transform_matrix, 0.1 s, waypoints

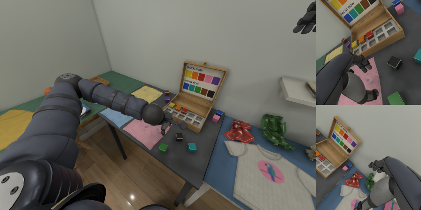R 489 -140 1350, 0 0 -100, 100 0 0, 96, tips 15 -12 123, 21 106 124, 4 106 125, -13 107 122, -28 104 102. L 454 143 924, 1 0 -100, -100 0 -1, 50, tips 15 -14 124, 24 -79 125, 7 -80 125, -10 -41 66, -21 -39 60. Base. Head 25 40. Camera 127 36 1370, 69 32 -64, 42 -91 0
right matrix: 0.000 1.000 0.000 0.489 1.000 0.000 0.000 -0.140 0.000 0.000 -1.000 1.350; gripper: 0.096; thumb: 0.015 -0.012 0.123; index: 0.021 0.106 0.124; middle: 0.004 0.106 0.125; ring: -0.013 0.107 0.122; little: -0.028 0.104 0.102
left matrix: -0.002 -1.000 0.011 0.454 -1.000 0.002 0.001 0.143 -0.001 -0.011 -1.000 0.924; gripper: 0.050; thumb: 0.015 -0.014 0.124; index: 0.024 -0.079 0.125; middle: 0.007 -0.080 0.125; ring: -0.010 -0.041 0.066; little: -0.021 -0.039 0.060
base: 0.000 0.000 0.000
head: 0.437 0.698

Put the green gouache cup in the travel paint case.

right matrix: 0.000 1.000 0.000 0.489 1.000 0.000 0.000 -0.140 0.000 0.000 -1.000 1.349
left matrix: 0.012 -1.000 0.000 0.405 -1.000 -0.012 0.000 0.131 0.000 0.000 -1.000 0.904; gripper: 0.051; index: 0.024 -0.078 0.125; ring: -0.010 -0.040 0.065
head: 0.427 0.694
